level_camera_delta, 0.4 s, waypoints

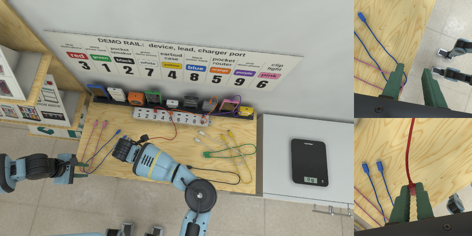R -207 1010 159, -10 99 12, 76 15 -63, 11. L -385 966 75, 41 91 1, 2 0 -100, 30. Base. Camera 1123, 0 95 30, 100 0 0

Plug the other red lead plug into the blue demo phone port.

R480460560547472471489 L500499500500500500500 B499500500
